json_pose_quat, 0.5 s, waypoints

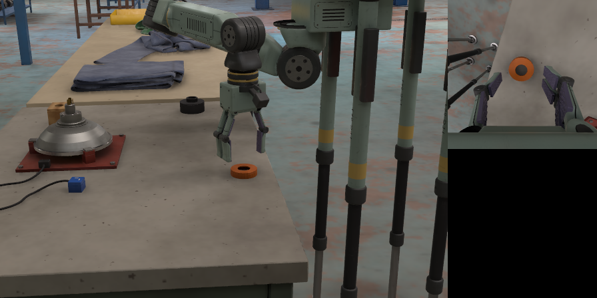R 414 288 58, 1 0 -100, 93 37 0, 78. Base. Camera 584 1474 484, -10 -94 -33, -99 11 -2
{"arm": {"position": [0.414, 0.288, 0.058], "rotation": [0.004, 0.562, 0.827, 0.000], "gripper": 0.078}, "base": [0.000, 0.000, 0.000]}

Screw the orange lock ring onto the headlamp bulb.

{"arm": {"position": [0.412, 0.289, 0.029], "rotation": [0.000, 0.560, 0.828, 0.002]}}
